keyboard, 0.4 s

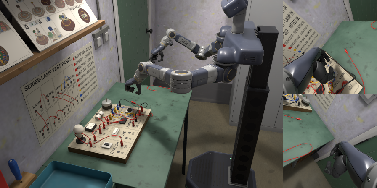R 81 715 1718, 0 100 0, -99 0 -14, 10, tips 17 29 106, 17 65 108, 6 44 74, -10 40 66, -22 39 59. L -78 737 1292, 0 100 -1, 76 0 -65, 10, tips 18 -30 106, 18 -65 108, 6 -44 75, -10 -40 66, -21 -39 59. Base. Camera 874, -2 50 87, 100 5 0

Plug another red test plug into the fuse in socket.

R> x1 L> f8 w19 q14
